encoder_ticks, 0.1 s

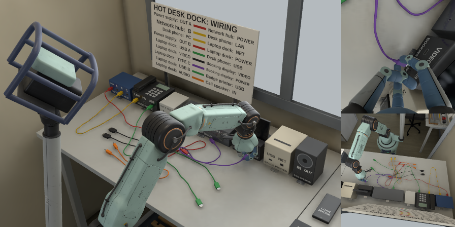R joints 13 21 78 15 58 -18, 600 -84 46, 21 13 -97, 98 -3 21, 19, tips 0 28 102, 13 5 148, -10 4 148. Torso joints 41. Base. Camera -501 -759 1179, 59 56 -58, 65 -76 -7
2195,2285,2939,2220,2704,1840,19,0,28,102,13,5,148,-10,4,148,41,0,0,2048

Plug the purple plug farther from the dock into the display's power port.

2190,2308,2902,2219,2712,1843,22,0,28,102,-11,2,136,17,1,133,41,0,0,2048
